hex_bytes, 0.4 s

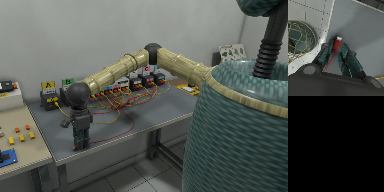R -235 579 757, 0 100 -1, -59 0 81, 26. Base. Camera 598, 2 41 91, 100 -6 0

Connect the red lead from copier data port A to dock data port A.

7FF802803800800800FFA800800800
